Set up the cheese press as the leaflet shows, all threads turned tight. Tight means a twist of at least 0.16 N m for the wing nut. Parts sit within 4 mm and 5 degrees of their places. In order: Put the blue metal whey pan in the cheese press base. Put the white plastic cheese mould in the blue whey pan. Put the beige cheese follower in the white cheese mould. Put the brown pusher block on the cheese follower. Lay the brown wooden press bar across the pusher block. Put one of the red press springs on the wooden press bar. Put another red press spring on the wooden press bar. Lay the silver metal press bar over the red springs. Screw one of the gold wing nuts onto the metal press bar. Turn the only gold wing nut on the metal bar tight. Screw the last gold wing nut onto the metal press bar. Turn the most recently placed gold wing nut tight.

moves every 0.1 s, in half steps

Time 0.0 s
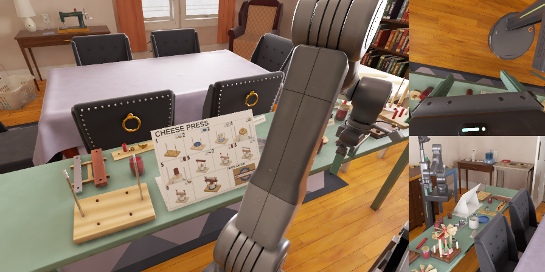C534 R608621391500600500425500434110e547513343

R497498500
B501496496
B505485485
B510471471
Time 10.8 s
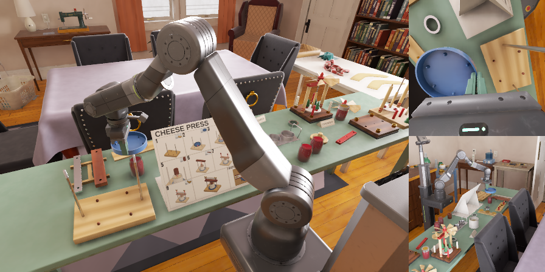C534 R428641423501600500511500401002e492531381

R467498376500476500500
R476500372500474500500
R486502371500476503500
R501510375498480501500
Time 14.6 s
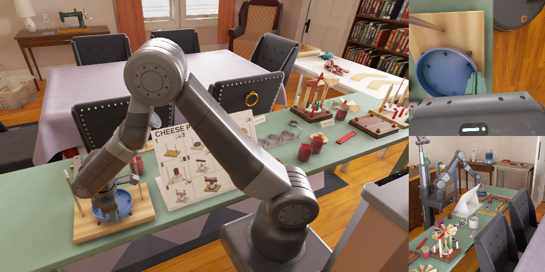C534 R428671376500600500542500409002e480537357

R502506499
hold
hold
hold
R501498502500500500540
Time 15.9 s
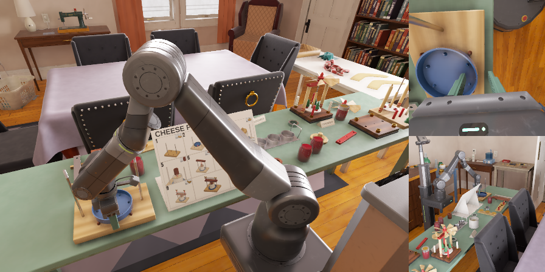C534 R428672376500600500542500409062e479538357

R501500502500500500540
R503498500500500500528
hold
hold
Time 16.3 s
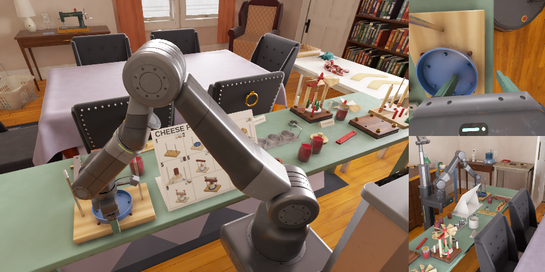C534 R428672376500600500542500409100e479538357

hold
hold
R502486499
R502470499
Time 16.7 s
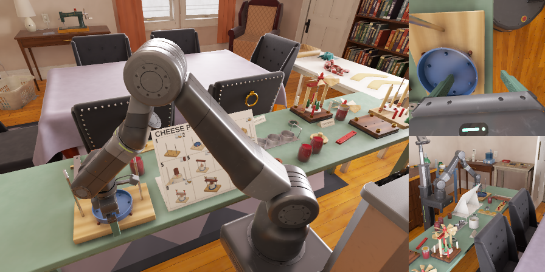C534 R428670376500600500542500409110e480538357

R503444500
R500424503
R494404515500502500500
R486396534500504500500
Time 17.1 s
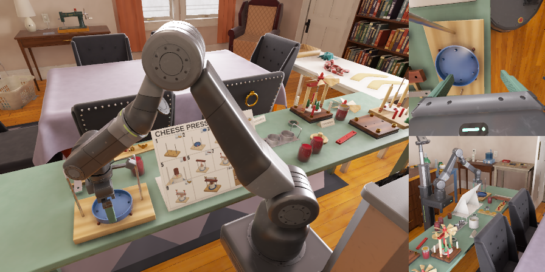C534 R427653378500600500541500409110e488530357

R479412567500506500500
R473438599500512500500
R479462620500518500500
R493476627500522500500
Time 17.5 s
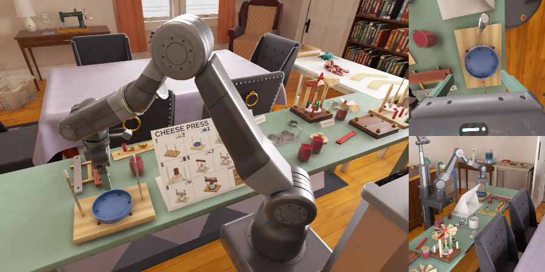C534 R422641400500600500532500405110e491529366

R511484628500526500500
R524490628502528499500
R533494627502528499500
R540496623500528500500
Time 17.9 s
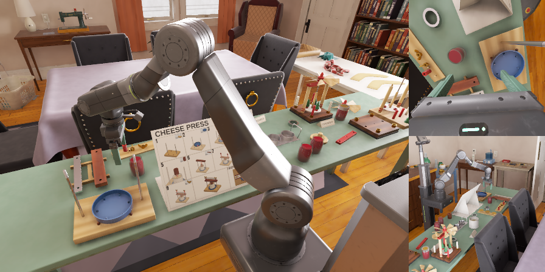C534 R427639427500600499512499401110e491532380

R548500620501530502500
R554502618501530502500
R561504615502528499500
R567504612502528499500
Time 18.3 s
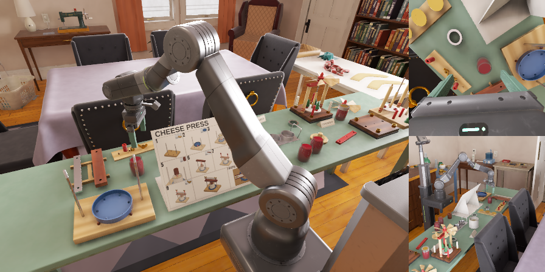C534 R438640453500600499490499401110e494535393

R570504610500528500500
R575506606501528502500
R578506604503530500500
R581504601502530499500
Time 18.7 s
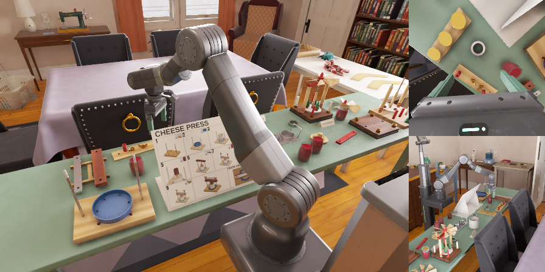C534 R454641476500600500468500405110e499539406

R586506598500528500500
R589506595500528500500
R594506592502528499500
R597504589502528499500
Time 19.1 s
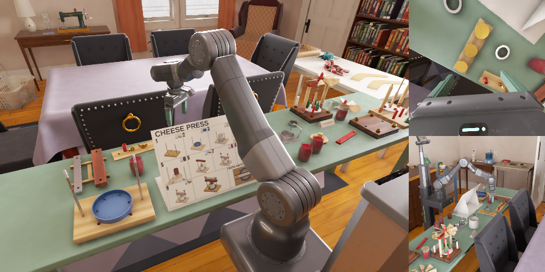C534 R473643497500600500449500414110e506544419

R599504585500528500500
R601504581500530500500
R605508576502530499500
R608506573503528500500
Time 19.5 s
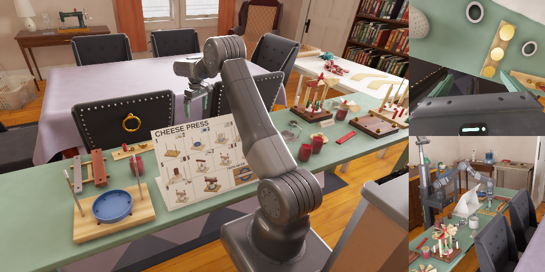C534 R495645514500600500432500427110e516550430

R612506565500528500500
R615504560500528500500
R619506552502528499500
R622506542502528499500
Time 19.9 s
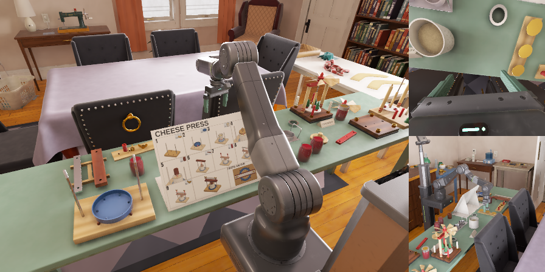C534 R520646527500600499418500443110e528555439

R623506531502526499500
R624504520500522500500
R615506507500518500500
R600510495502512499500
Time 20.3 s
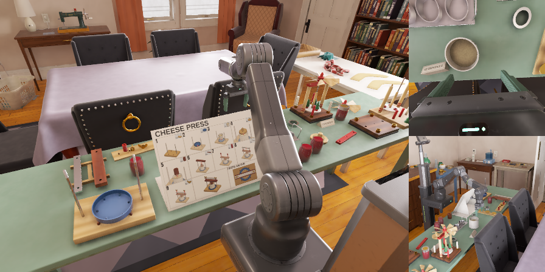C534 R546648531499600500410499456110e541557444

R579512487502506499500
R561516483
R537520486500502500500
R520520490
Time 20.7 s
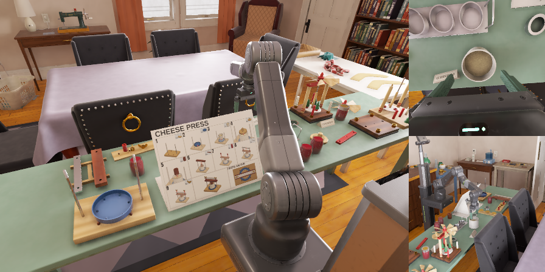C534 R557652529499600500409499458110e548556444

R508512494
hold
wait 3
R498498497
R496498495
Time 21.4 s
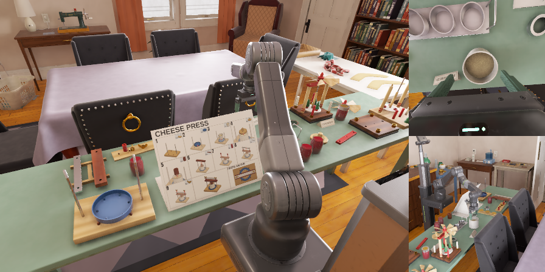C534 R558653528500600500409500458110e548556444

hold
R498496497
hold
R498498497
hold
R497504492
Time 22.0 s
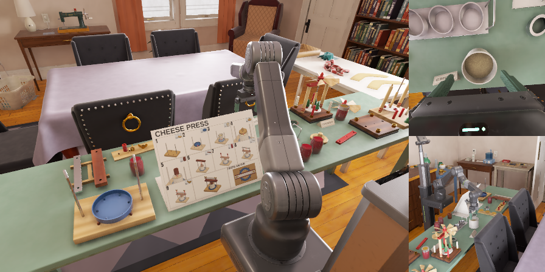C534 R557653528500600500409500458110e548556444

R494510489
R493524488
R493538491
R497546492
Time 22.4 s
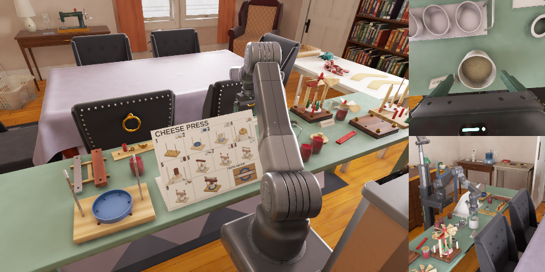C534 R556658526500600500409500458110e547557444

R499546496
R500536497
R499524498
R499512498
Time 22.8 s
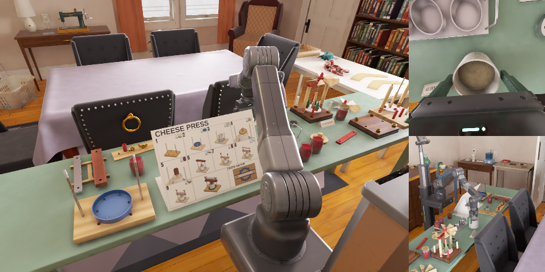C534 R556667526500600500409500458110e547561447

hold
hold
hold
R500498497500500500481
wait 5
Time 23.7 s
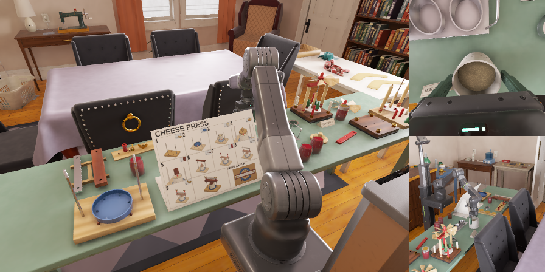C534 R556667526500600500409499458110e547561447

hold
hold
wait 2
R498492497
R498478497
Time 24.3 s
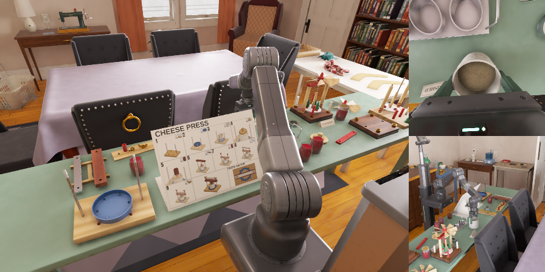C534 R556667526500600500409500458095e547561447

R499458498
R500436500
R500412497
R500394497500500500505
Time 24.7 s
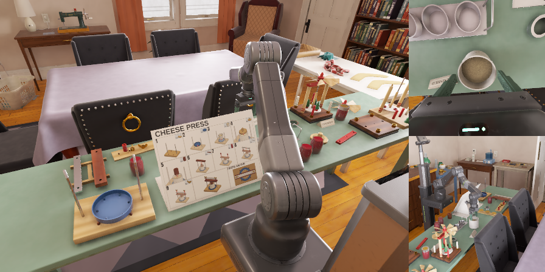C534 R556655526500600500409500458096e547555443

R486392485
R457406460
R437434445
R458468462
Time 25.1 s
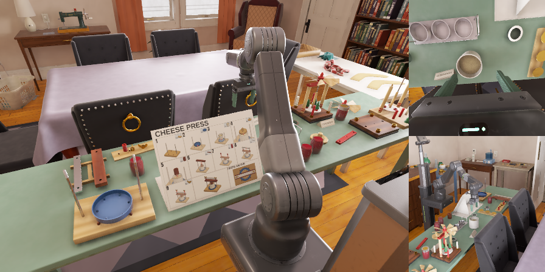C534 R549635519500600500409500458091e544543433

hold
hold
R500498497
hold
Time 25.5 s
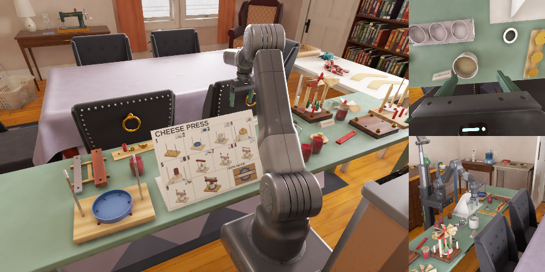C534 R547635518500600500409499458091e543542432

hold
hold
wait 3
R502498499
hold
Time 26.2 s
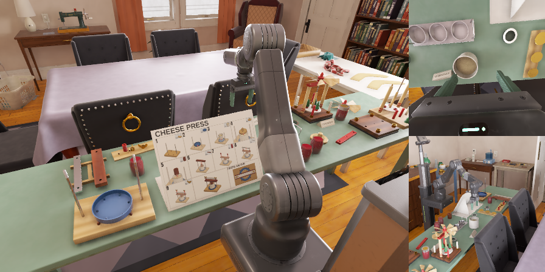C534 R547635518500600500409499458091e543541432

hold
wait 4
R504510502502500499519
R511522507
R518542514
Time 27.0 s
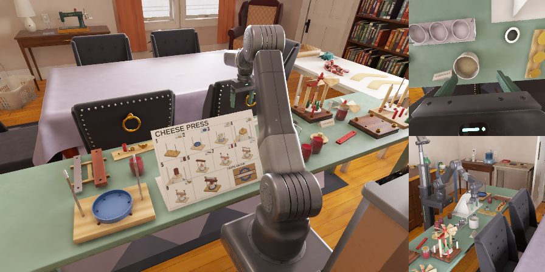C534 R549637519500600500409500458091e544543433

R524558522
R529574528
R531578527
R522574518
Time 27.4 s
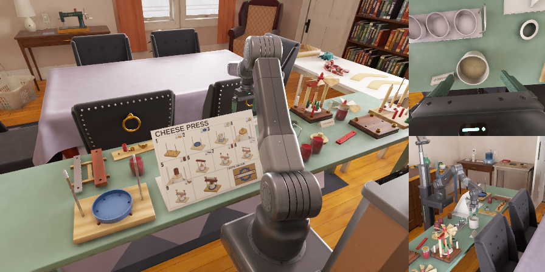C534 R554652525500600500409500458110e546553441

R512564509
R504550502
R502540499
R499530498
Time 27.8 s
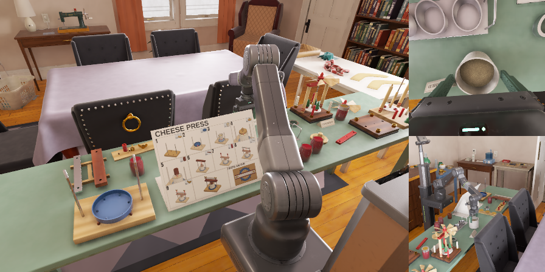C534 R556664526500600500409500458110e547559446

R499524498
R499512498
hold
hold
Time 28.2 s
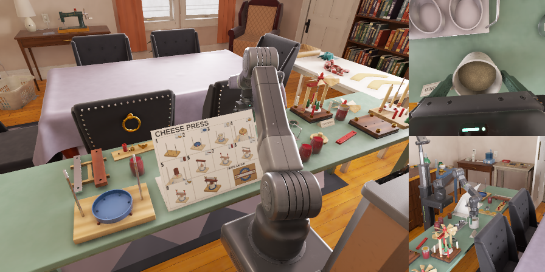C534 R556667526500600500409500458110e547561447

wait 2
R499498496500500500478
hold
R499498498
hold
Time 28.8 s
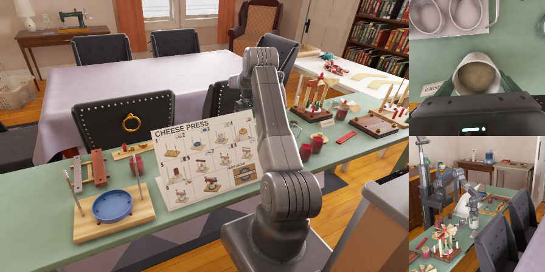C534 R556667526500600500409500458095e547561447

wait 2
R499490498
R499478498500500500504
R499456498
R500434497
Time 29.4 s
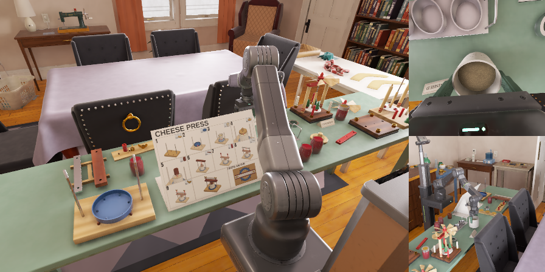C534 R556664526500600500409500458095e547559446

R500408497
R499386498
R482384484
R454404457
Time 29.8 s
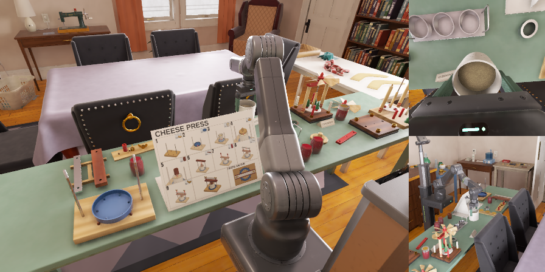C534 R555643525500600500409500459095e547549439

R426430434
R407458423
R397478420
R391488422
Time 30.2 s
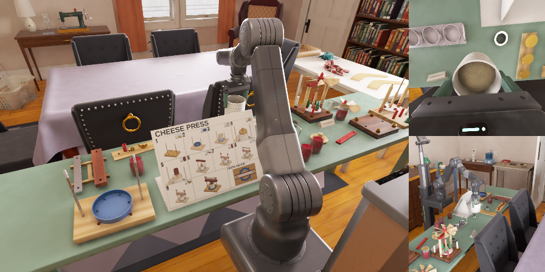C534 R537633510500600500409500459095e539536425

R390492424500502500500
R390494426
R389496429
R389498429
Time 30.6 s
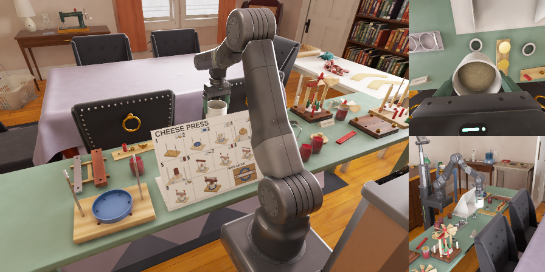C534 R513632495500600500409501459095e529530414

R388496430
R388496430498502501500
R389496432
R389498432
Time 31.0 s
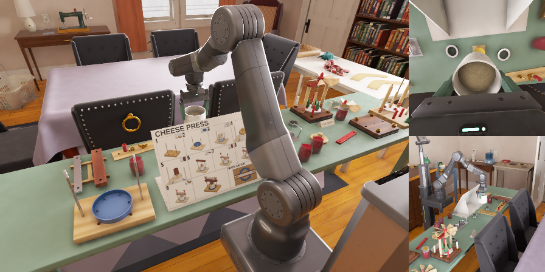C534 R489633480500600500408500460095e519527406

R388496430
R389496429
R391496428500502500500
R391498428
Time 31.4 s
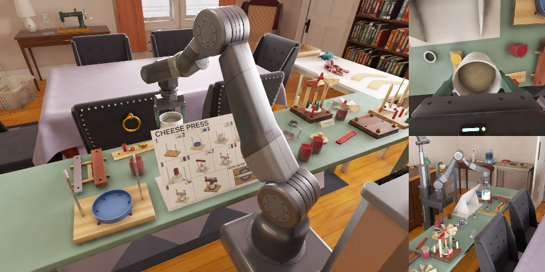C534 R464633465501600500408500461095e509528398

R394498425
R397496423
R401496418
R402496414
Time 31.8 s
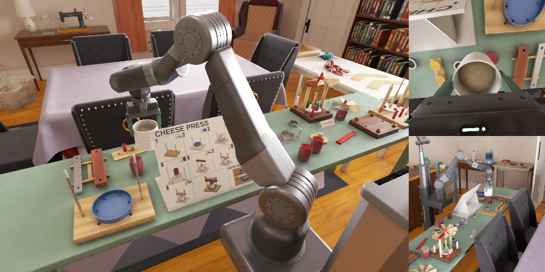C534 R442633448501600500408501461095e499530390

R409496409501502502500
R417494403
R429496393
R442496386498500501500
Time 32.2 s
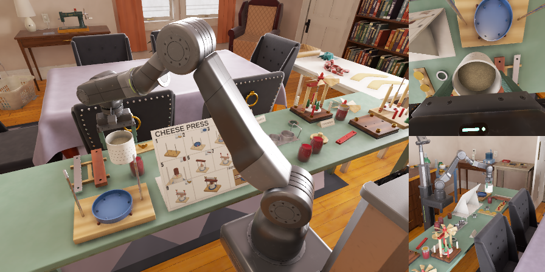C534 R423633427500600501407501462095e491532380

R462496380
R486498374
R507502385
R522508404
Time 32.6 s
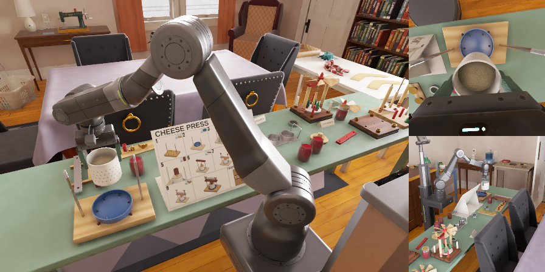C534 R418634401500600500407500462095e492529368

R524514433
R518518461
R511514484
R505506496500502500500
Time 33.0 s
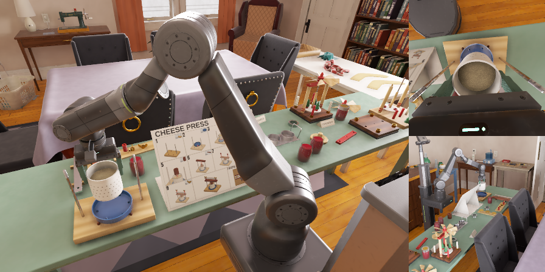C534 R422638391500600500407500462095e493527363

hold
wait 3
R504494499
R506494501
hold
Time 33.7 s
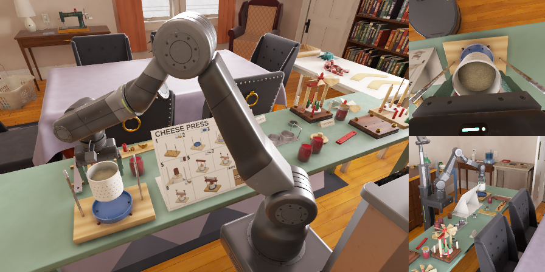C534 R422638391500600500407500463095e493527363

hold
R503496500
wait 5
R502508499
R502524499
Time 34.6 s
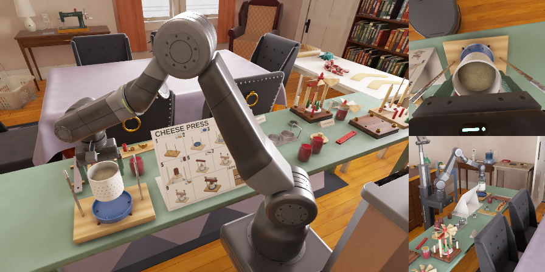C534 R422639392500600500407500463095e493527364

R502546496
R502560496
R502558499
R502546499
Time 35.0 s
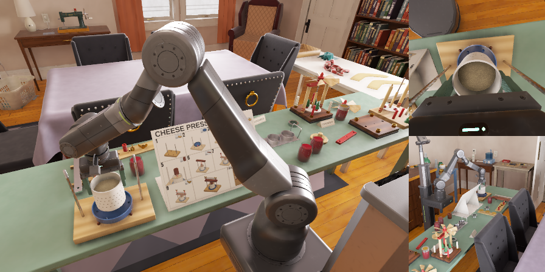C534 R422652391500600500407500463095e487532364

R504530499
R504518499
R503512500
R502510499
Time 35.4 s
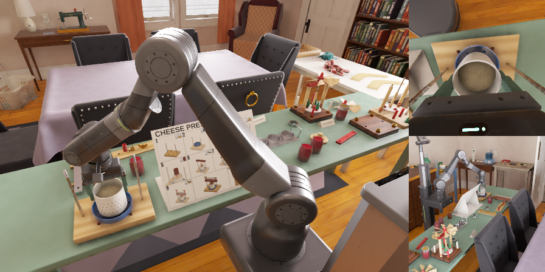C534 R422658391500600500407500463095e484535365

R502504499
hold
hold
R502498499498500501513
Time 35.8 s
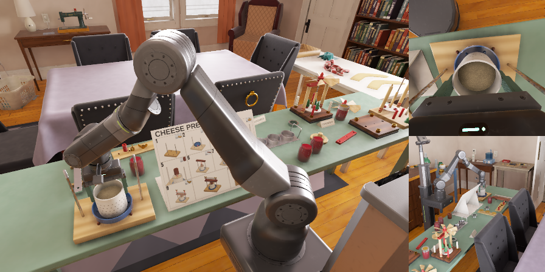C534 R422659391500600500407500463095e483535365

hold
R503496500500500500500
hold
hold
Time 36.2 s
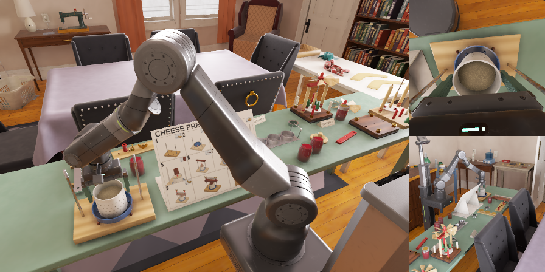C534 R422659391500600500407500463108e483535365

R502498499
R502498499
R502486499
R503466500
R503440500
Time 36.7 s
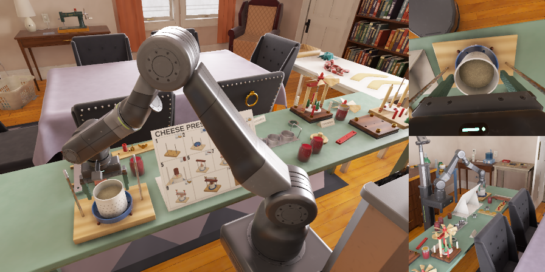C534 R422654391500600500407500463108e485534365

R503416500
R502392503
R503374510
R503366520
